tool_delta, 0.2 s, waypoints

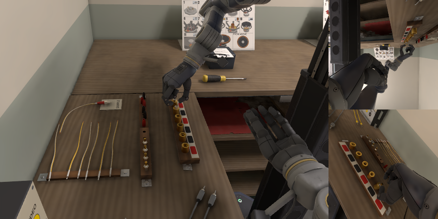R 50 440 689, -6 100 -5, -82 -8 -56, 12, tips 17 28 107, 18 66 108, 7 43 74, -10 40 66, -22 39 59. L 194 299 429, -46 -46 76, -39 -66 -64, 0, tips 15 -42 123, 21 -51 125, 4 -49 124, -12 -51 122, -27 -53 109. Base. Camera 493, 2 56 83, 100 -3 0

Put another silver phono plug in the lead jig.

R507519486500500500499t500499501i500500500m500500500r500500500l500501500 Lt501498500i500503499m500500500r500500500l500500500 B500500500
